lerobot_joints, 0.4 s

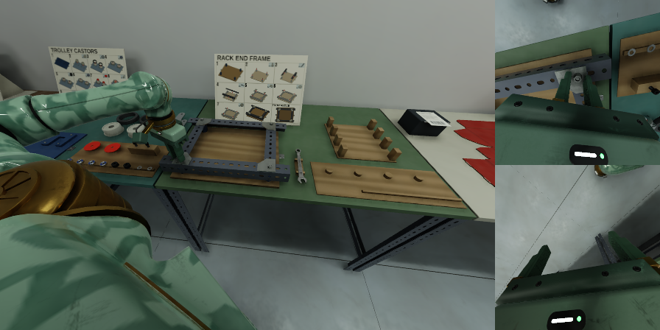R joints 41 122 -22 122 149 -99 47, 341 -457 208, 0 -1 -100, 0 100 -1, 110. L joints 109 108 -95 125 124 -111 63, 320 494 77, 1 0 -100, -19 98 0, 23. Torso joints 217. Base. Head 42 46. Camera 180 54 446, 51 47 -72, 67 -74 0
{"right_j1.pos": 41.1, "right_j2.pos": 121.8, "right_j3.pos": -22.1, "right_j4.pos": 122.0, "right_j5.pos": 148.6, "right_j6.pos": -99.4, "right_j7.pos": 46.9, "right_grip.pos": 100, "left_j1.pos": 109.0, "left_j2.pos": 108.4, "left_j3.pos": -94.8, "left_j4.pos": 125.0, "left_j5.pos": 124.2, "left_j6.pos": -110.6, "left_j7.pos": 63.2, "left_grip.pos": 21, "t1.pos": 216.7, "forward.pos": 0.0, "left.pos": 0.0, "turn_left.pos": 0.0, "pan.pos": 42.4, "tilt.pos": 45.8}

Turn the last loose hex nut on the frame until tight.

{"right_j1.pos": 41.5, "right_j2.pos": 122.2, "right_j3.pos": -22.1, "right_j4.pos": 121.9, "right_j5.pos": 149.1, "right_j6.pos": -99.6, "right_j7.pos": 46.8, "right_grip.pos": 100, "left_j1.pos": 101.8, "left_j2.pos": 108.8, "left_j3.pos": -88.7, "left_j4.pos": 125.3, "left_j5.pos": 124.1, "left_j6.pos": -107.6, "left_j7.pos": 114.7, "left_grip.pos": 21, "t1.pos": 214.0, "forward.pos": -0.1, "left.pos": 0.0, "turn_left.pos": 0.0, "pan.pos": 42.2, "tilt.pos": 45.8}
